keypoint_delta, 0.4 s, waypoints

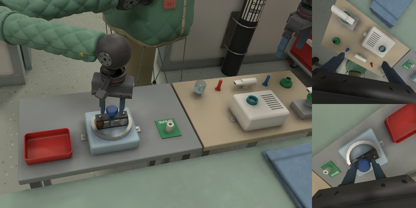R -52 644 638, 0 100 0, -100 0 2, 43. L 510 500 850, 0 100 0, -80 0 -60, 110. Camera 752, 8 68 72, 99 -12 0

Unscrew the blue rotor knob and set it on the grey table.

R499501500476499451527499549 L500500500
